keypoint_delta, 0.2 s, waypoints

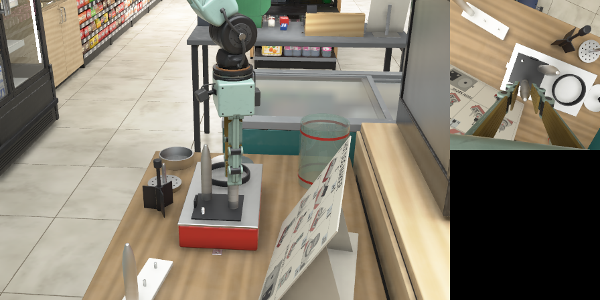R 15 602 1202, 0 100 0, -13 0 99, 35. Camera 774, 0 41 91, 100 1 0

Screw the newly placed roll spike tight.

R500500500519500505482500494
